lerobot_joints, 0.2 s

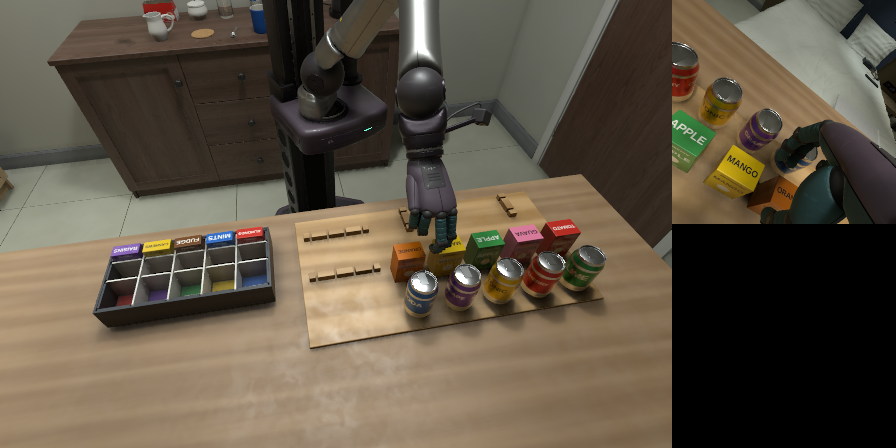R joints -41 38 -66 97 52 35 -24, 606 -67 122, -1 1 -100, 94 -34 -1, 51, tips 15 14 124, 24 80 125, 7 80 125, -10 40 66, -21 39 60. Torso joints 560. Base. Camera 905 -419 623, -59 31 -74, 49 87 -3
{"j1.pos": -40.7, "j2.pos": 37.5, "j3.pos": -65.8, "j4.pos": 97.3, "j5.pos": 51.7, "j6.pos": 34.9, "j7.pos": -23.9, "grip.pos": 53, "thumb_x.pos": 14.8, "thumb_y.pos": 13.7, "thumb_z.pos": 124.1, "index_x.pos": 24.0, "index_y.pos": 80.0, "index_z.pos": 125.3, "middle_x.pos": 6.8, "middle_y.pos": 79.8, "middle_z.pos": 125.5, "ring_x.pos": -9.9, "ring_y.pos": 40.4, "ring_z.pos": 65.8, "little_x.pos": -21.4, "little_y.pos": 38.8, "little_z.pos": 59.6, "t1.pos": 560.0, "forward.pos": 0.0, "left.pos": 0.0, "turn_left.pos": 0.0}

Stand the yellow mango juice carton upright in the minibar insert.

{"j1.pos": -42.5, "j2.pos": 41.4, "j3.pos": -65.3, "j4.pos": 94.4, "j5.pos": 52.9, "j6.pos": 34.6, "j7.pos": -20.3, "grip.pos": 54, "thumb_x.pos": 14.7, "thumb_y.pos": 13.9, "thumb_z.pos": 124.1, "index_x.pos": 23.9, "index_y.pos": 80.7, "index_z.pos": 125.5, "middle_x.pos": 6.7, "middle_y.pos": 80.0, "middle_z.pos": 125.5, "ring_x.pos": -9.9, "ring_y.pos": 40.4, "ring_z.pos": 65.7, "little_x.pos": -21.2, "little_y.pos": 38.8, "little_z.pos": 59.7, "t1.pos": 560.5, "forward.pos": 0.0, "left.pos": 0.0, "turn_left.pos": 0.0}
